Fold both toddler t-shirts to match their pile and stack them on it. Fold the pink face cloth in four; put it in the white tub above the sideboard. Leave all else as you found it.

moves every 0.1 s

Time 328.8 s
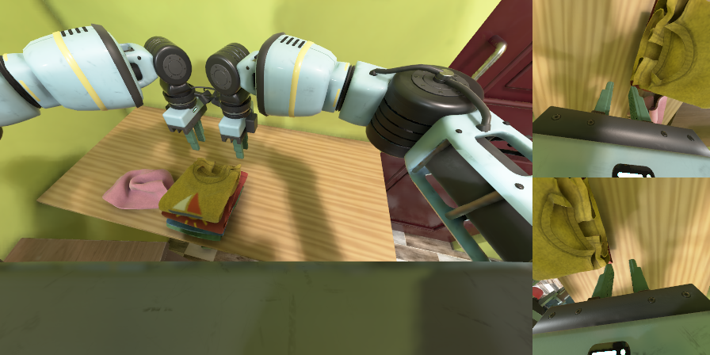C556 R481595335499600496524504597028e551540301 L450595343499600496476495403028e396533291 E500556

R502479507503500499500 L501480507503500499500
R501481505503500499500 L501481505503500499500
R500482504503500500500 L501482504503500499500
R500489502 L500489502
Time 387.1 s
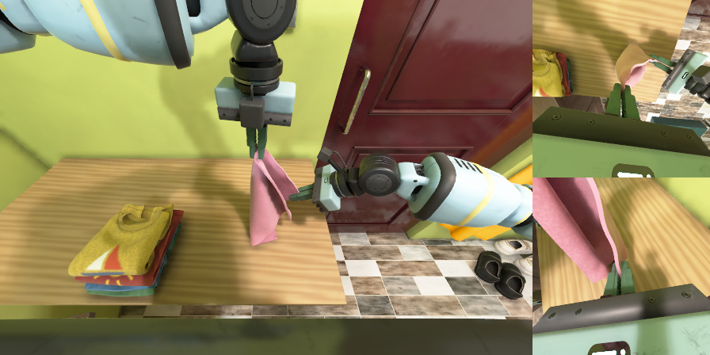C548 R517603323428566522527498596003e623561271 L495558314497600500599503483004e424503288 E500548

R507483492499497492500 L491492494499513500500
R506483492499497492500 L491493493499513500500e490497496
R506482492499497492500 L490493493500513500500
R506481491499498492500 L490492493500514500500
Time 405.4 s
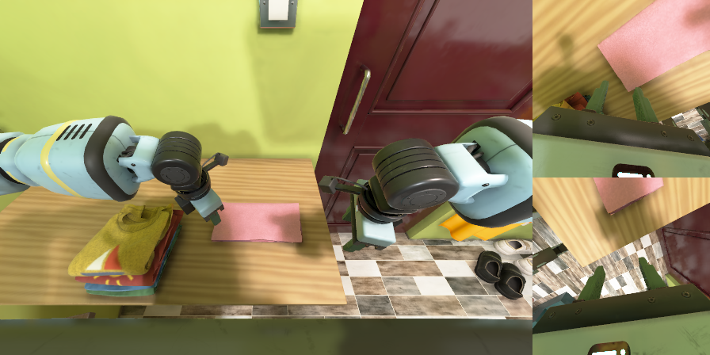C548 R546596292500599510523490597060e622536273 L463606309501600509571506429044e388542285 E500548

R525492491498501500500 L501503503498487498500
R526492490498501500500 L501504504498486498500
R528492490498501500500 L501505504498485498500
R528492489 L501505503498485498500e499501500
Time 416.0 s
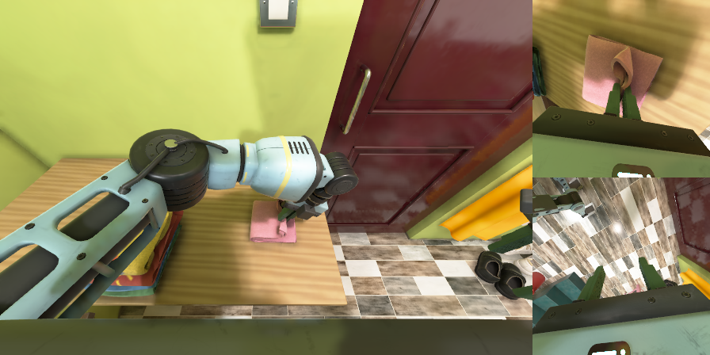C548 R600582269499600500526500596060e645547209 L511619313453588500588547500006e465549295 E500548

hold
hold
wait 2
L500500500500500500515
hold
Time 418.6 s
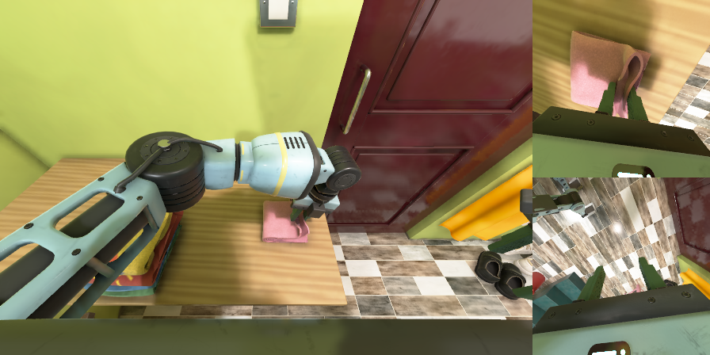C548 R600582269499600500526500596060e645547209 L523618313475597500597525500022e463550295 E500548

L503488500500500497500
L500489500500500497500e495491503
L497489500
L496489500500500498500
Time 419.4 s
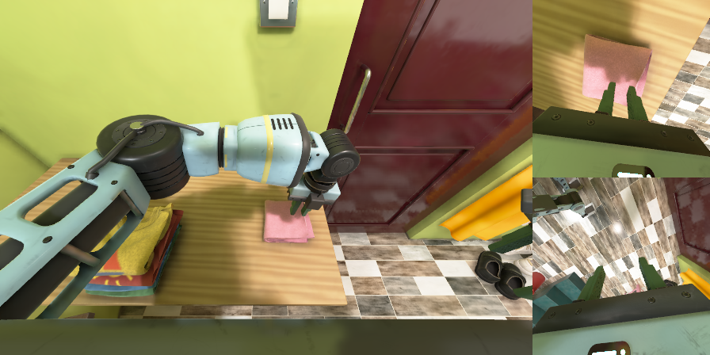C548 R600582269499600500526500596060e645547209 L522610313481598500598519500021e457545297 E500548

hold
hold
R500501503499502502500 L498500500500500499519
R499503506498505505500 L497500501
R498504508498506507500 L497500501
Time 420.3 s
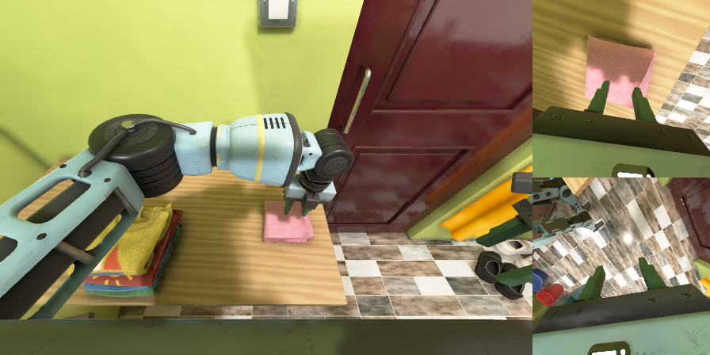C548 R599584275483599496538510592060e645547211 L519610313483599500599517500040e454545298 E500548

R497506510497508510500 L496501501
R497507511497509511500 L496501500500500499500
R497507512497509511500 L496501500500500498500
R496507512496509511500 L496501501500500498500
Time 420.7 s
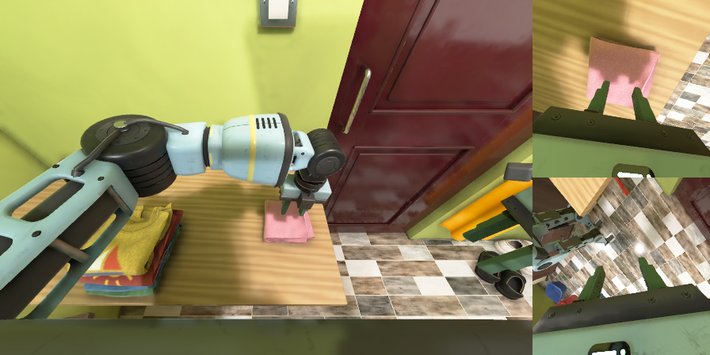C548 R598587279467594494547522586060e645546212 L518610313486599500599514500040e450545299 E500548

R496508512496509511500 L495501501500500498500
R496508512497510512500 L495501501
R495509512496510512500 L496501500500500498500
R495509513496510513500 L496502500500500498500
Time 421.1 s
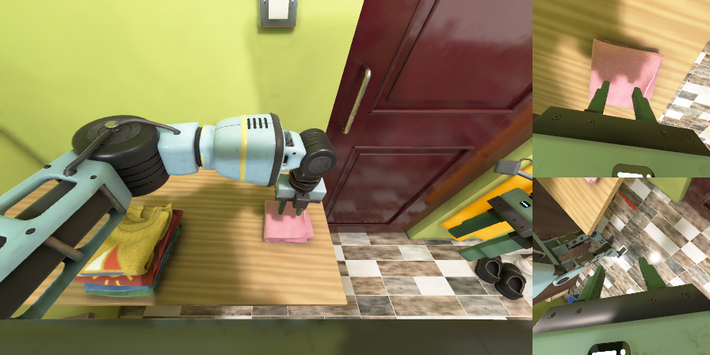C548 R596591284451587494553536577060e646546213 L516611314488599500599512500040e447546299 E500548

R495510513496511513500 L495502501500500498500
R494510513496511513500 L495502500500500498500
R494510513496510513500 L496502500500500498500
R494510513495509512500 L496502501500500498500
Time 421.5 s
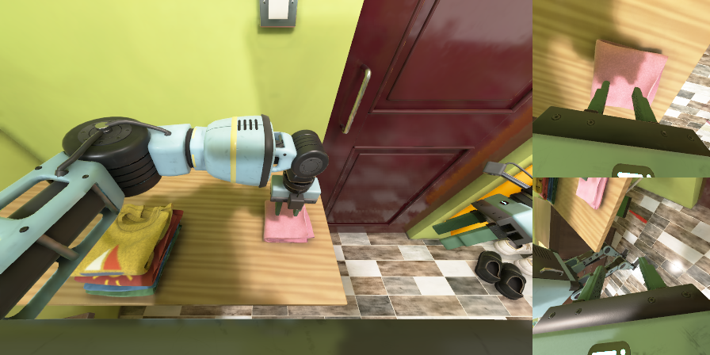C548 R594595290434575498556551566060e646546216 L514612314491600500600509500040e443547300 E500548

R494511513493508512500 L496502500
R493512512492507512500 L495503500500500498500
R493512512491506512500 L495503500500500498500
R492511512491505511500 L496503500500500498500
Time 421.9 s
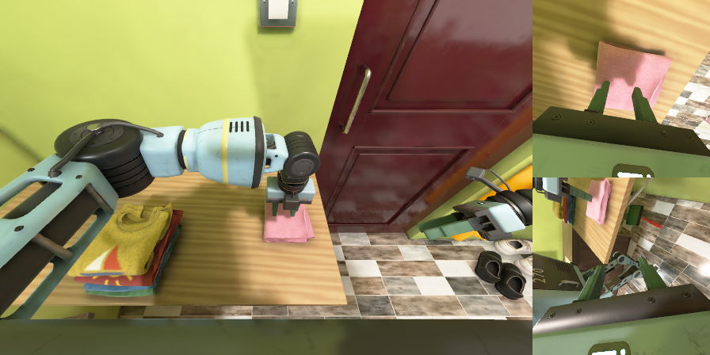C548 R591600296421562497551568553060e645546223 L512613314494600500600506500040e440548300 E500548

R492512512491504511500 L496503500500500498500
R491512512491504511500 L495503500
R491512512491504510500 L496503500500500499500
R491512511491504510500 L496504500500500498500
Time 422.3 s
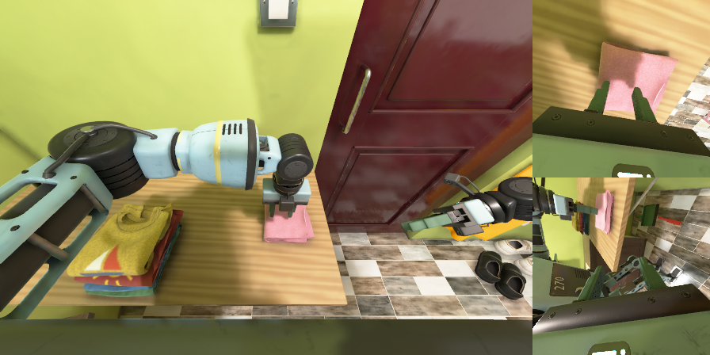C548 R587605301412547495542582540060e644548233 L510614314496600500600504500040e437548300 E500548

R491513511491504510500 L496505500
R491511510492504509500e494512518 L496504500500500499500e495499500
R491510508493503508500e495519511 L498504500500500499500
R492510507493503508500e495525506 L499503500
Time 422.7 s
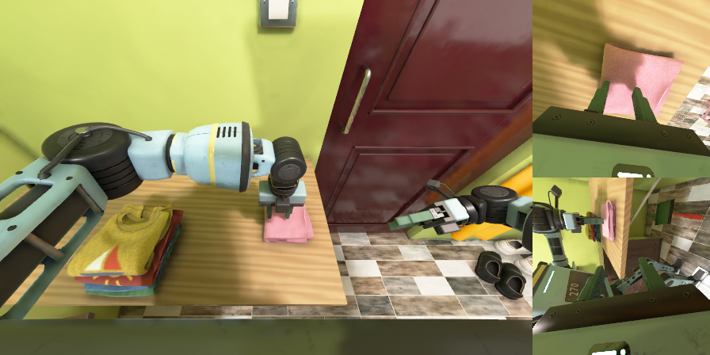C548 R583610305406534494531591527060e641553241 L509616314499600500600501500040e434549300 E500548

R491511508493503508500e494528504 L498504500500500499500
R491511509493503508500e492530505 L499504501
R490511509493503508500e491529504 L499506500499500499500
R491511509493504508500e491527504 L500506500
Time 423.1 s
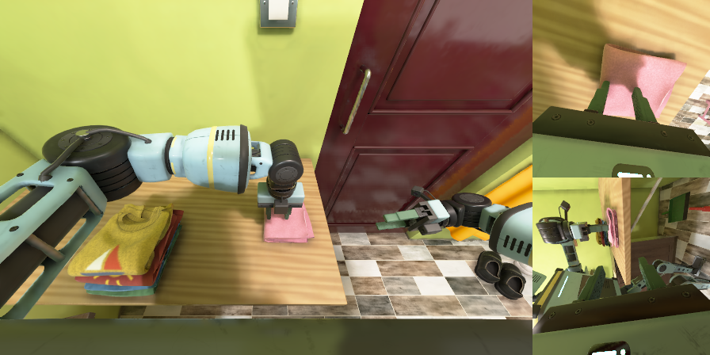C548 R579615309402521496521597516060e638566243 L508618314500600500600500500040e433550300 E500548

R491511507493503508500e490526504 L500506500500500500500
R491510507494503508500e490524503 L500505500
R491509507495503507500e490521503 L500505499
R492509506495502506500e490520503 L500505499
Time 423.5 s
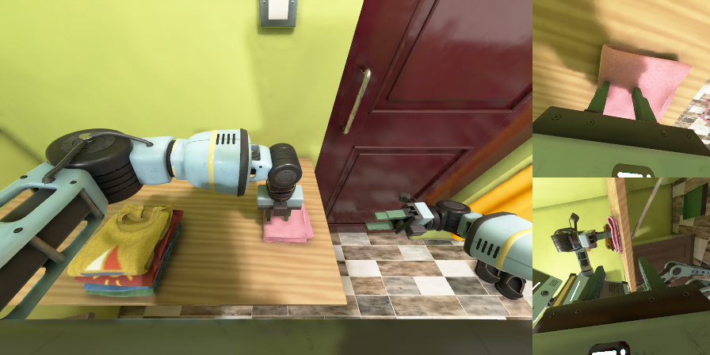C548 R575620312400510499510599506060e634576245 L508620314500600500600500500040e433552300 E500548

R493508506495502505500e490518502 L500505500
R494507504496502504500 L500505500
hold
hold
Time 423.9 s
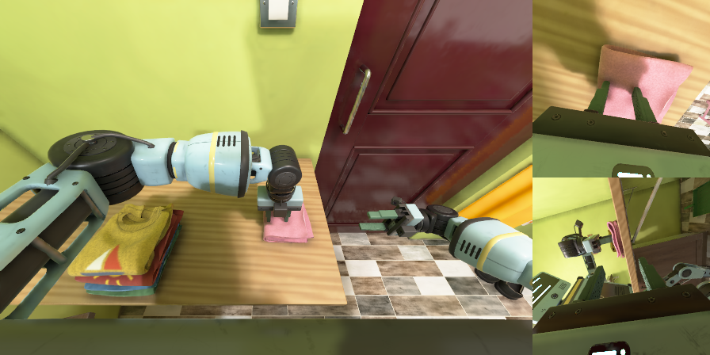C548 R573622314400504501504600500060e631582246 L508621314500600500600500500040e434552300 E500548

hold
L504503500
L509503500
L513502500
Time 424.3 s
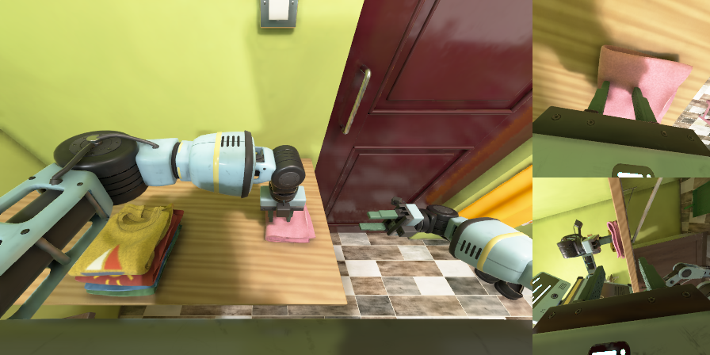C548 R573622313400504501504600500060e631581246 L510621314500600500600500500040e435552300 E500548

L515502500
L516503499
L517503500
L518502500
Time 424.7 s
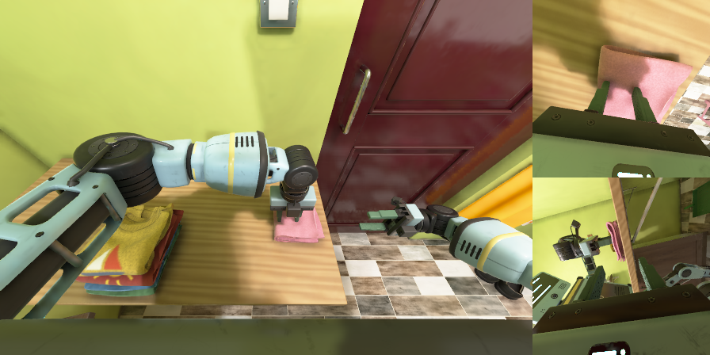C548 R573622313400504501504600500060e631581246 L517621314500600500600500500040e442553300 E500548

L520502500
L520502500
L520502500
L519502500
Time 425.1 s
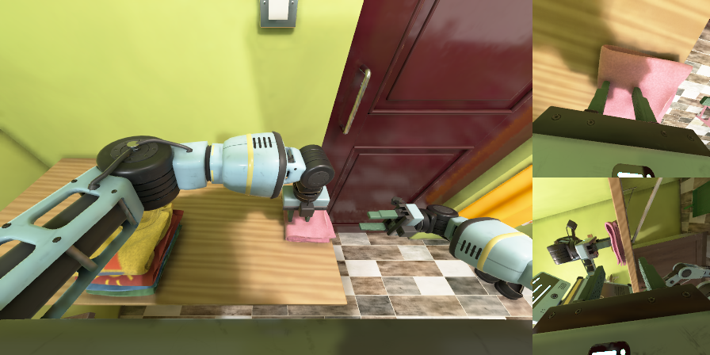C548 R573622313400504501504600500060e631581246 L525621314500600500600500500040e450554298 E500548

L518502499
L516502500e516499497
L515502500
L514502500
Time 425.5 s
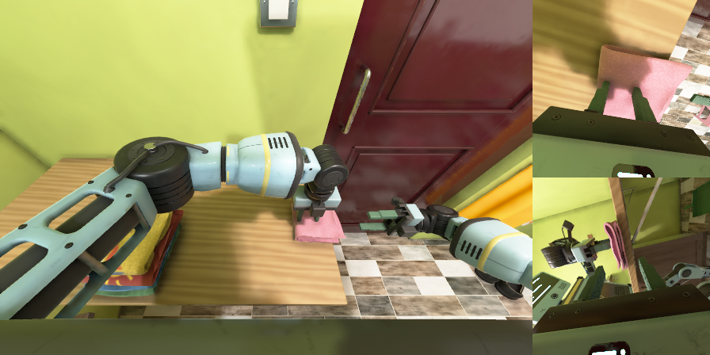C548 R573622313400504501504600500060e631581246 L531621314500600500600500500040e457554297 E500548

L512502500
L507502500
hold
hold
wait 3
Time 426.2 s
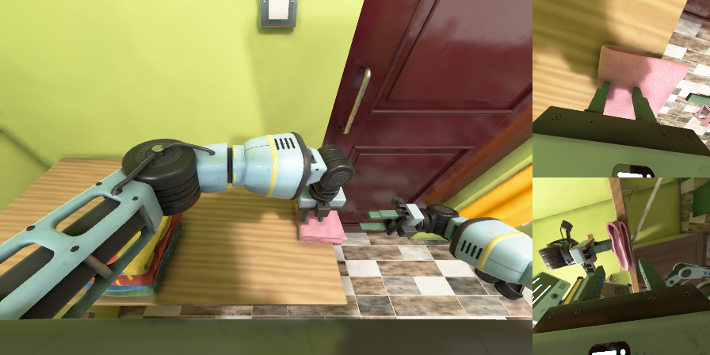C548 R573622313400504501504600500060e631581246 L534621314500600500600500500040e460554296 E500548

R494501501
R487501501e496509497
R482501500e494513495
R480501500e494512496
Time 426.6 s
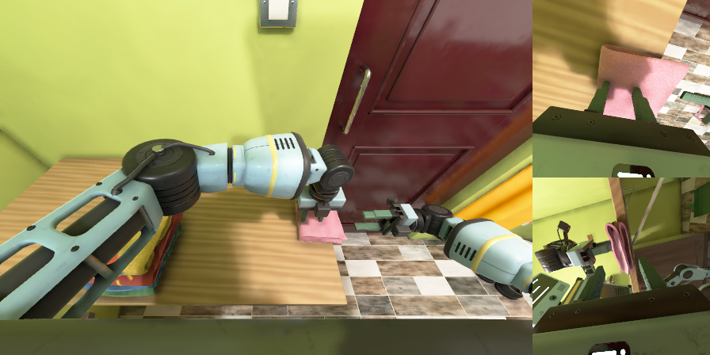C548 R568623314400504501504600500060e629585245 L534621314500600500600500500040e460554296 E500548

R479500501e494511497
R476501500e493513497
R476501500e493513498
R476501500e491514498
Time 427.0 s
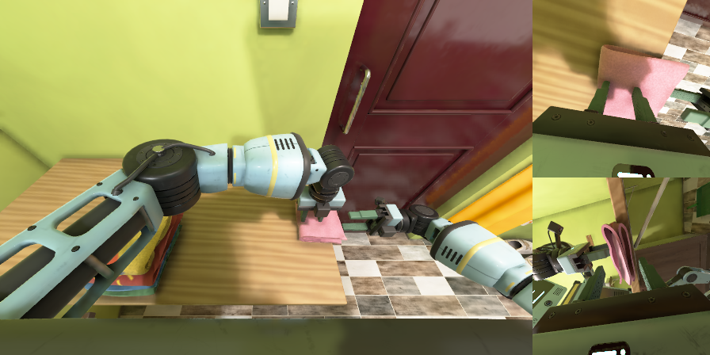C548 R558623314400504501504600500060e627590244 L534621314500600500600500500040e460554296 E500548

R477501501e491514498
R479501500e490514498
R482501500e490514498
R486500501e491512498
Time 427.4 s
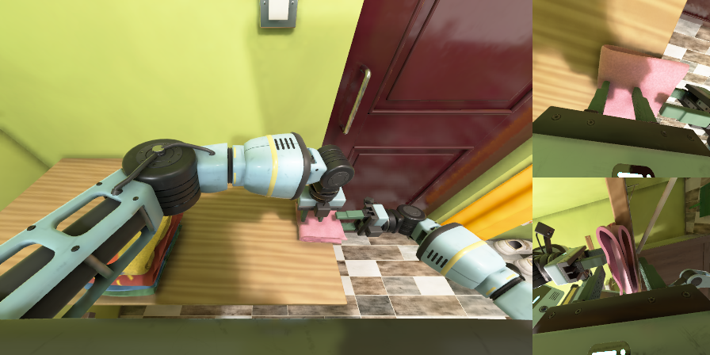C548 R549623314400504501504600500060e622596243 L534621314500600500600500500040e460554296 E500548

R492501501
hold
R500500500
hold
R500500500500500501460
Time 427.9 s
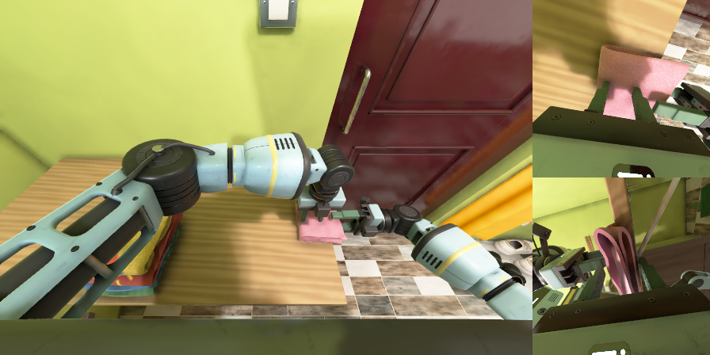C548 R547623314400504501504600500060e621597242 L534621314500600500600500500040e460554296 E500548

R500500500500500501460
R500500500500500500460
R500500500500500500460
R500500500500500500490
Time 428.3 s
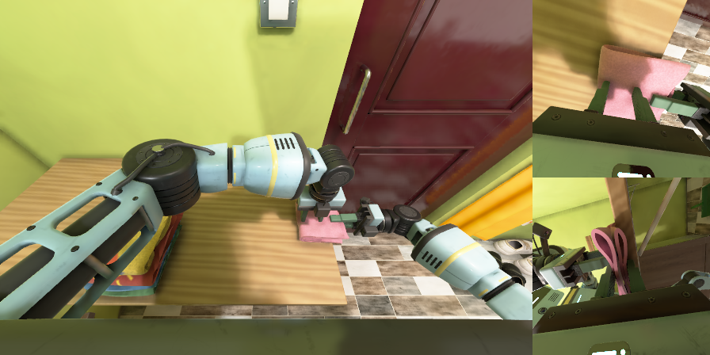C548 R547623314400503501503600500016e621598242 L534621314500600500600500500040e460554296 E500548

R500501500500500500492
R501501500500500500494
R500500500500500500493
R500500501500500500495
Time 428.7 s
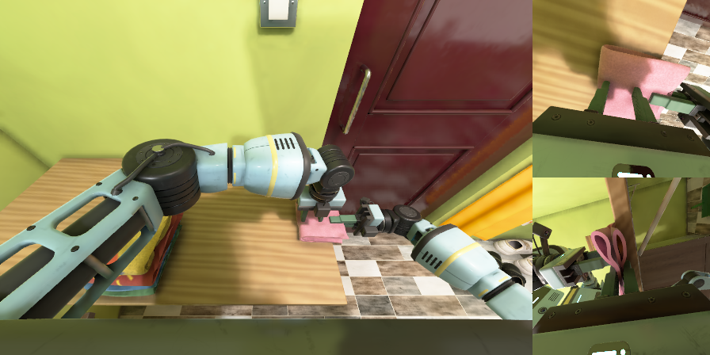C548 R547623314400503501503600500009e621598242 L534621314500600500600500500040e460554296 E500548

R501501501500500500495
R501501500500500500495
R500500500
hold
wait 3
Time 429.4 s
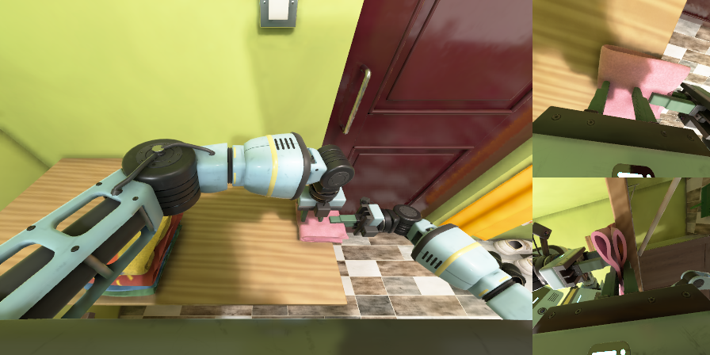C548 R547623314400504501504600500009e621597242 L534621314500600500600500500040e460554296 E500548

L500492500
L499481500
L497476500500500500497
L495476500
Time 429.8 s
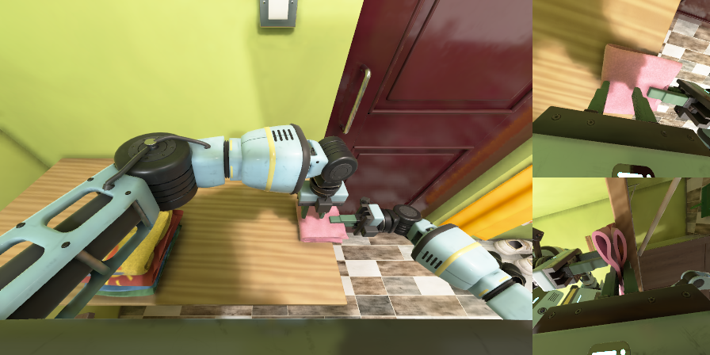C548 R547623314400503501503600500009e621597242 L533616314500600500600500500040e458551297 E500548

L493478500500501500500
L492481499500503500500
L488483498500505500500e486487503
R500500500 L484483498500505500500
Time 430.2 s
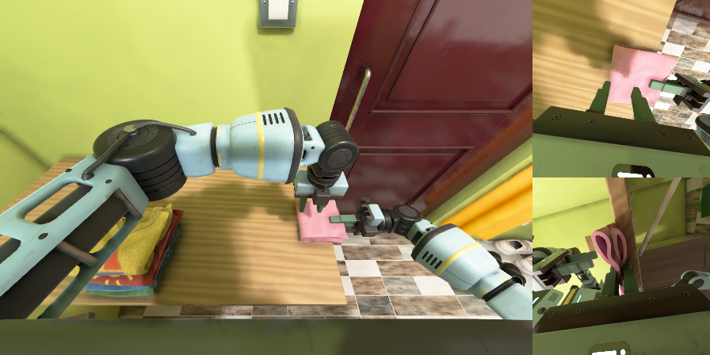C548 R547623314400503501503600500009e621598242 L529606313500600500600500495037e453546298 E500548

R500496500500500497500 L479484496499505500500
R499491500500500493500 L476484495499505500503
R499486500500500491500 L472484494500505500500
R499486499500500491500 L469485493500505500500
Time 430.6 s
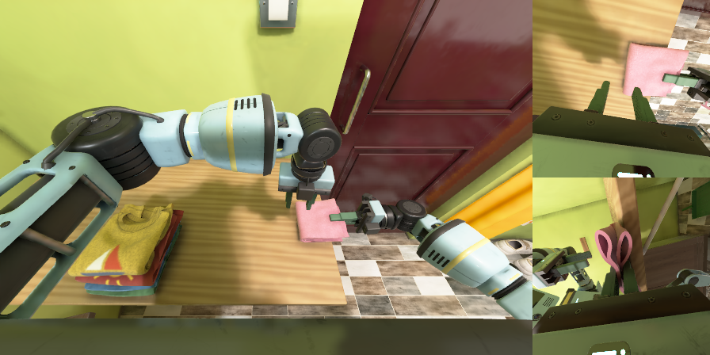C548 R546620314401512501512599500009e624594242 L519599311500600500599500488040e442542300 E500548

R499485499500500490500 L467486492499506500500e465489500
R498484500500500489500 L465487491499506501500
R498483500500500488500 L465487490500506501500
R498482499499500488500 L465487490500506500500
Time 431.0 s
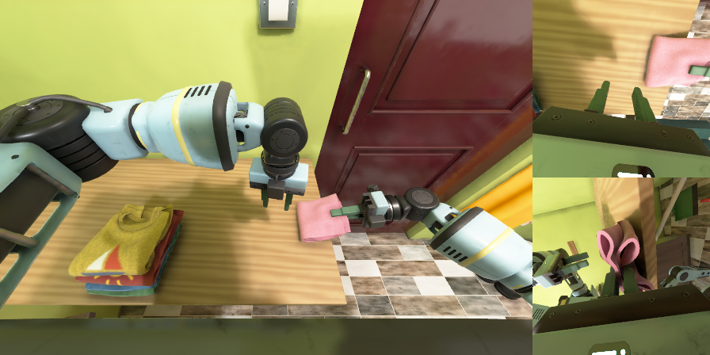C548 R546613314404527501527596500009e629586243 L504593308500600500598500479040e427538299 E500548

R498480498500500487500 L466486490500506500500
R497480497500500486500 L468487490499507500500
R497479497500500485500 L469487490499507501500
R497478497500499485500 L469487489499507501500
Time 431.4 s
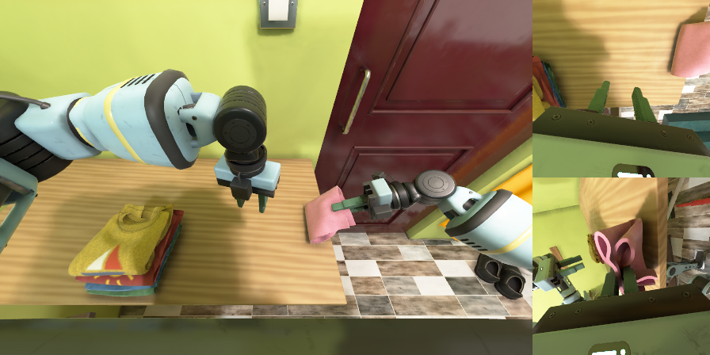C548 R544604313411545501545589500009e633577246 L490587303500600500595500469040e413536296 E500548

R497478496500499484500 L470487488500507500500
R497477496500500484500 L470487487500508500500e472493488
R497475496500501484500e500481515 L470488487500508501500e472492487
R498474496500500485500e498481517 L471488487499507500500e472494485
